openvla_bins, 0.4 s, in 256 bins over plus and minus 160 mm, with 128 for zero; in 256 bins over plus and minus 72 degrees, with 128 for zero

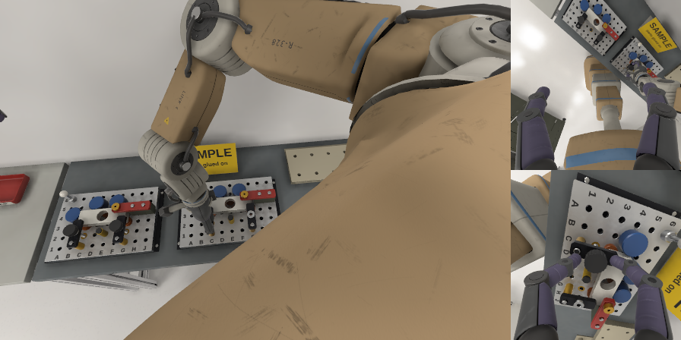R -132 128 657, 0 48 87, -36 -82 45, 40, tips 0 -29 146, 0 28 146. L -343 -15 234, 0 50 87, 66 -65 38, 126, tips 0 75 146, 0 -74 147. Base. Head -49 60. Camera 723, 0 -50 -87

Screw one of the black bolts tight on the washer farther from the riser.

128 128 128 128 128 128 60 128 132 128 128 124 128 128 128 128 128 128 128 255 128 128 128 128 128 128 128 128 128 128 128
